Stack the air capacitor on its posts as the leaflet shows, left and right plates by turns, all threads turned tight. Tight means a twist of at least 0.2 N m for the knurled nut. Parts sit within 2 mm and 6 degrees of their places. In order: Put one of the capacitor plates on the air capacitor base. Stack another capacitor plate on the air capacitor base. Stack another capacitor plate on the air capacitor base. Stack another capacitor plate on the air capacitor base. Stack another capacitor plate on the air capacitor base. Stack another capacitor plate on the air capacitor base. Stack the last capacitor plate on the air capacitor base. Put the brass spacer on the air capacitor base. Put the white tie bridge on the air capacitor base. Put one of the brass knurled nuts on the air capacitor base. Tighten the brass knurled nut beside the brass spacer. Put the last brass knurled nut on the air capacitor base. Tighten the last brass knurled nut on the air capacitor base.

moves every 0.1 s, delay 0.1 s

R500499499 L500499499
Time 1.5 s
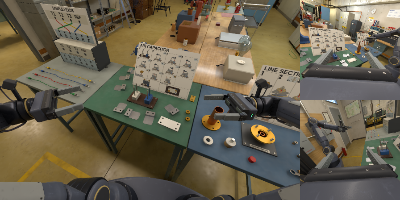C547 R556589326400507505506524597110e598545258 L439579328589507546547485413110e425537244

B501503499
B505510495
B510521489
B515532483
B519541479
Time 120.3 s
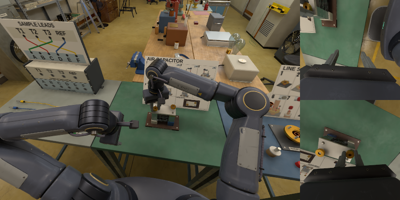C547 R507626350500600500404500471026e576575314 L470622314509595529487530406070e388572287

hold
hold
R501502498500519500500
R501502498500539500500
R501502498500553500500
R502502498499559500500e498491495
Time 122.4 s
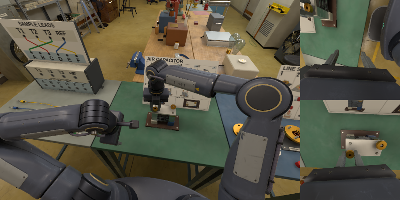C547 R507626350500600500599500487025e566554300 L470622314508595529487530406070e389571287

R502501497499561500500
R502501498499557500500
R502501498499550500512
R502501498500530499500
hold
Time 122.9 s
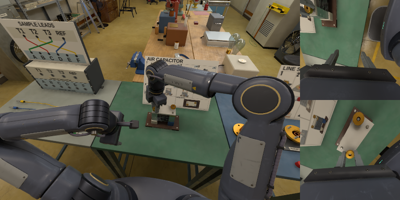C547 R507627351499600500534500406025e561549296 L471622314508595529487530406070e389571288

hold
R501500498499501500500
R500499498
R500499499500497500500
R501499499500480500500
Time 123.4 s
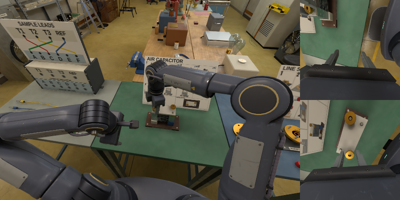C547 R507627350500600500530500405037e561549296 L470622314508595529487530406070e388572287

R501499499500462500500
R501499499500448500500
R501500499500441500500
R501500499500438500500
R501500498500437500500
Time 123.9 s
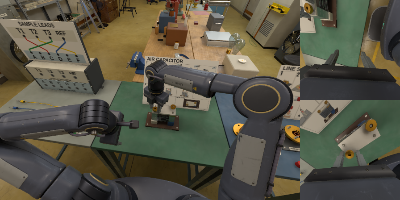C547 R507627350501600500589499455037e565553300 L470622314509595529487530406070e388572288

R500499499500438501500
R500499499500439501500
R501499499500437500500
R501499498500438500500
R501500499500437500500
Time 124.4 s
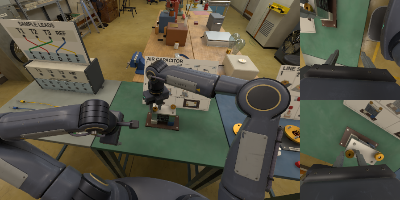C547 R507627350500600500587500550037e569557304 L470622314509595529487530406070e388572287

R501500499500439500500
R500500499500438500500
R500499499500438500500
R501499499500438500500
R501499499500438500500
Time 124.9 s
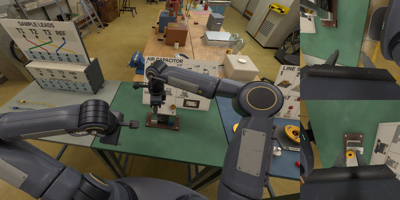C547 R507627350500600500492500600037e573564308 L470622314509595529487530406070e388572287

R501500499499438500500
R500499499500439500500
R500499499500438500500
R501499498500438500500
R501500499500444500500
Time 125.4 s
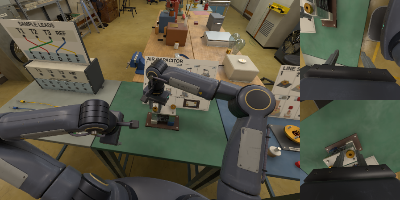C547 R507626350500600500407500537037e576571312 L470622314509595529487530406070e388572287

R501500499500452500478
R500500499500470500500
R500499498
hold
hold
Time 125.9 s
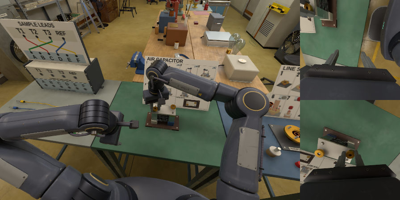C547 R507627350500600500405500470026e577575315 L470622314509595529487530406070e388572287

hold
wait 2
R501499499500519499500
R501499499500539499500
R501499499500553500500
R502499499500559500500e498490494
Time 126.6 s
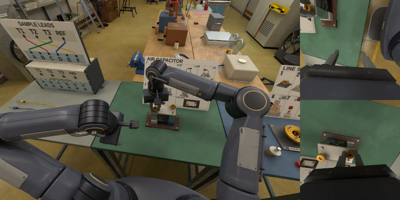C547 R507627350500600500400500496025e576574314 L470622314508595529487530406070e388572287

R502499499500562500500
R502499499500563499500
R502499499500562499500
R502499498501563499500
R502499498501563500500
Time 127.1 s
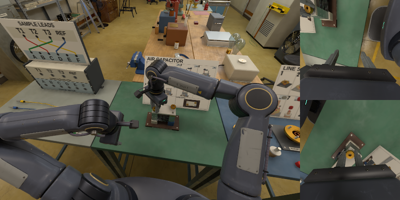C547 R507627350500600500460500592025e574565309 L470621314508595529487530406070e389571287

R502499498500562500500
R502499498500563500500
R501499498500563500500
R501499498500563500500
R501499498500562500500
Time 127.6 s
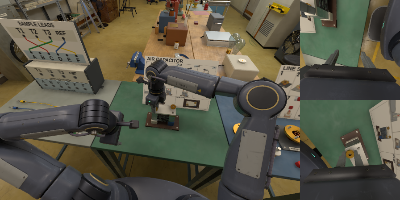C547 R507627350500600500557500582025e571560305 L470621314508595529487530406070e388571287

R501498498500562500500
R502498498500561500500
R502498498500563500500
R502498498500562499500
R502498499500561499500
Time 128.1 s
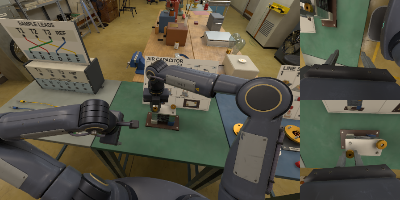C547 R507627350500600500597500475025e565553299 L471622314509595529487530406070e389571287

R502498498500562500500
R502498498500557500500
R502498498500548499513
R502498498500529499500
R502498498500512499500
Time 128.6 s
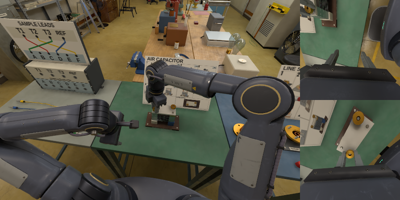C547 R507627350500600500534500406025e561549296 L471621314508595529487530406070e389571287

hold
R501499499500500500500
hold
R501500499500497500500
R501499499500480500500
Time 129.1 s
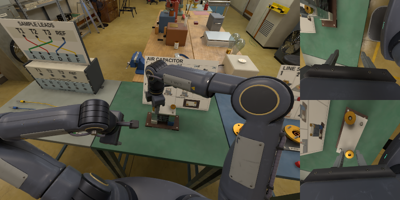C547 R507626350500600500529500404038e561549296 L470622314508595529487530406070e388572287

R501499499500462500500
R501499499500449500500
R501500499500442500500
R500500499500438500500
R501500499500438500500
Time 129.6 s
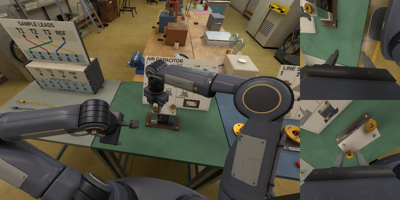C547 R507626350500600500583500444038e564552299 L470621314509595529487530406070e388572288

R501499499500438500500
R501499498500437500500
R500499499500438500500
R500499499500438500500
R501500499499438500500
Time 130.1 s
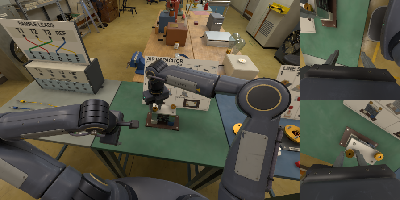C547 R507626350500600500586500550038e569557303 L470621314509595529487530406070e388572287

R501500499499438500500
R501500499500438500500
R501499499500438500500
R500499498500437500500
R500499499500438500500
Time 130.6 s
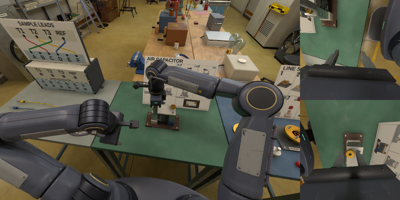C547 R507626350500600500481500598038e574565309 L470621314509595529487530406070e388572287

R501500499500438500500
R501500499499438500500
R500500498499438500500
R501499499500439500500
R501499499500444500500
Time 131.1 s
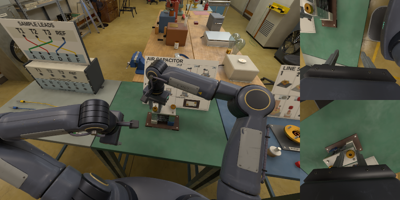C547 R507626350500600500407500536038e576571313 L470621314508595529487530406070e388572287

R501499499500451500478
R500500499500471500500
R500500499500488500500
hold
hold
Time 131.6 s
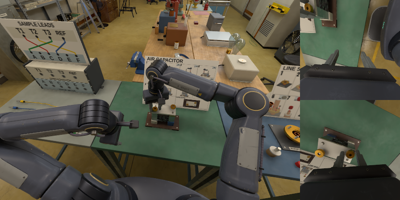C547 R507627350500600500405500470025e576575315 L470621314508595529487530406070e388572287

hold
hold
hold
R501499499500519500500
R501499499500540500500
R501499499501553500500
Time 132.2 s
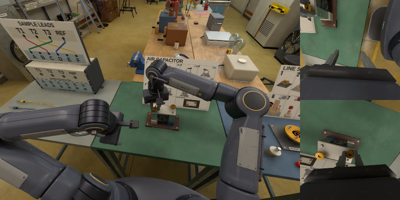C547 R507627350500600500400500496024e576574314 L470621314508595529487530406070e388572287

R502499499500560500500e498489494
R502499499500562500500
R502499499500563499500
R502499499500563499500
R502499498500563499500
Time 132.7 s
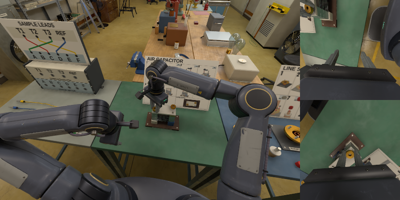C547 R507627350500600500441500581025e575569311 L470622314508595529487530406070e389572287

R502499498500562499500
R502499498500562499500
R502499498500562499500
R502499498500563499500
R502498498500563499500
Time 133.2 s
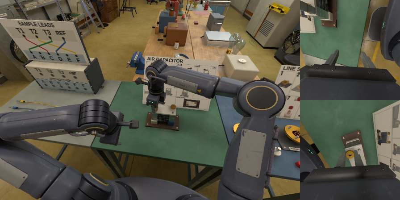C547 R507627350500600500556500583024e571560305 L470622314508595529487530406070e389571287

R502498498500562499500
R502498497500563499500
R502498497500563499500
R502498497500562499500
R502498497500563499500
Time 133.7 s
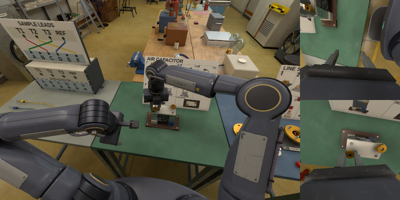C547 R507627350500600500599500486024e566554300 L470622314508595529487530406070e389571287

R502498497500563499500
R502498497500561500500
R501498497500557500500
R501498497500548500513
R501498498500529500500
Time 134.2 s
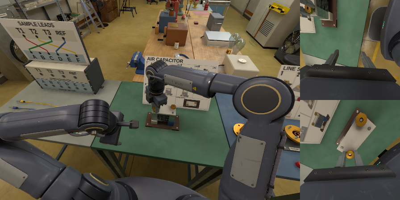C547 R507627350500600500546500411024e562550297 L470622314508595529487530406070e389571287

hold
R501498498
R501499499500497500500
R501500499500481500500
R501500499500462500500
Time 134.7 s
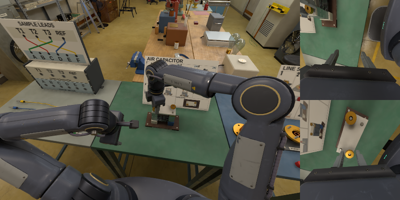C547 R507626350500600500533500406038e561549296 L470622314508595529487530406070e388572288

R501500498500448500500
R501499499500441500500
R500499499500438500500
R500500499500437500500
R501500499500437500500
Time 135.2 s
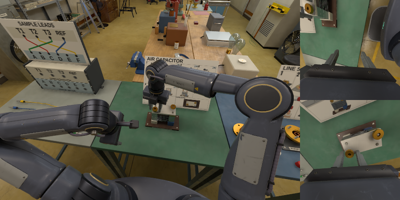C547 R507626350500600500599500486038e567554301 L470622314509595529487530406070e388572287

R501500499500438500500
R501499499500438500500
R500499498500437500500
R501499499500439500500
R501499499500439500500
